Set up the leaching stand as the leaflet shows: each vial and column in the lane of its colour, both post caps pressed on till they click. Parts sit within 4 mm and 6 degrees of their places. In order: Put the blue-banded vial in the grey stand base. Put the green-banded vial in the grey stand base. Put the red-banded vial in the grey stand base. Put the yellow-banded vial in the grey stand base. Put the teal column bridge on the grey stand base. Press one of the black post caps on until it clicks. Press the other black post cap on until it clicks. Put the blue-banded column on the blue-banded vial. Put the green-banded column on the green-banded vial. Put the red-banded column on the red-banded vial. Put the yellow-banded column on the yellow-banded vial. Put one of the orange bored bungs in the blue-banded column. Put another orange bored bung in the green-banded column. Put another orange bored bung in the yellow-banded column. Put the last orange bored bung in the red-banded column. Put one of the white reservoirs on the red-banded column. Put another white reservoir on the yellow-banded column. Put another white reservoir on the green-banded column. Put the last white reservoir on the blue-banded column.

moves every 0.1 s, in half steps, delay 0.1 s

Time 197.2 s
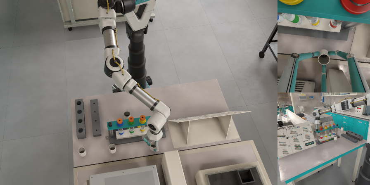C557 R530894412500600500597500474034t500478699i520512699m478513699e476797485

hold
R500494506i485491495m515492495
hold
Rm516492495
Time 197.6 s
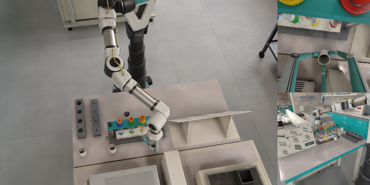C557 R530894412500600500597500474034t500478699i520512699m478513699e476797485

Rt500511497i484491495
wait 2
R501474504e500484497
R501450504
R501414504
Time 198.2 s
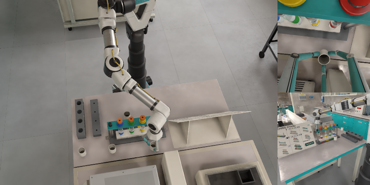C557 R530893412500600500597500474034t500478699i520512699m478513699e475795484

R500390506
R500372506
R500364506e481434493
R500362513e484428493
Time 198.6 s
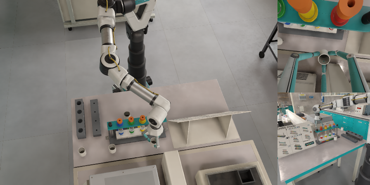C557 R530875413500600500597499474034t500478699i520512699m478513699e469785482

R501362523
R500368540
R500376558500500500500
R502394582499500498500
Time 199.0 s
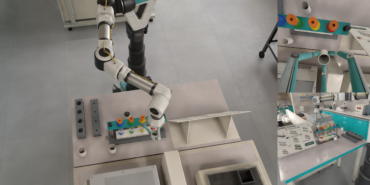C557 R530853416500600499597499474034t500478699i520512699m478513699e462774482

R504410602e424460510
R503430616497500497500i483492495m517492495e423466511
R502446619e430474513
R501482599499500498500e450488509
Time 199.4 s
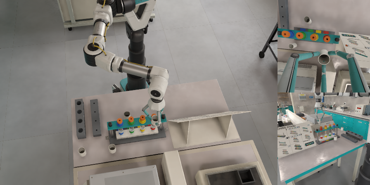C557 R530839432502600497597497474034t500478699i520512699m478513699e449768483

R502514570e470504505
R501526538e481514503
R502520517
hold
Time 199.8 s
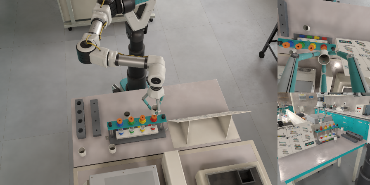C557 R530840443502600496597497474034t500478699i520512699m478513699e445768484

hold
hold
hold
hold
hold
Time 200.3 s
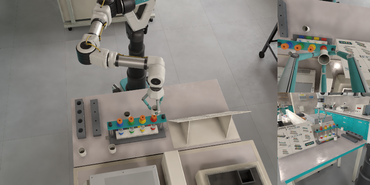C557 R530841443502600497597497474034t500478699i520512699m478513699e445769484

R503498503
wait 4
R501502502
R501506502
R501510502
R500512503
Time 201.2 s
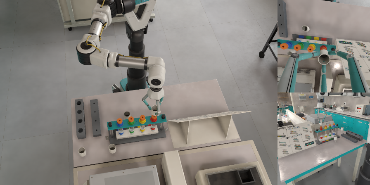C557 R531842443502600497597497474034t500478699i520512699m478513699e446769484

R500512503
R500512503
R500512503t500510498i482492494
R501514504
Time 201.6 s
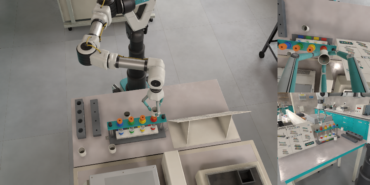C557 R530845442502600497597497474034t500478699i520512699m478513699e445770484

R501514504499500498500
R501512504
R501512502
R501512502
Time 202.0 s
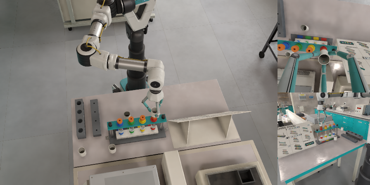C557 R530847443503600497597496474034t500478699i520512699m478513699e445772484

R501512502
R501508504
R501504504
hold
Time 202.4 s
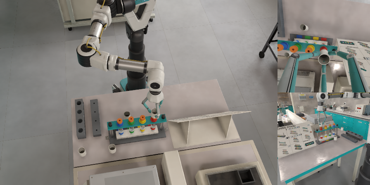C557 R530849442503600497597496474034t500478699i520512699m478513699e445773484

hold
Rt500506499i489494497m511495497
Rt500501500i497499500m503499500
Rt500499500i501500500m499500500
Rt500499500i501501500m499501500
Rt500498500i501501500m499501500
Rt500498500i502501500m498501500
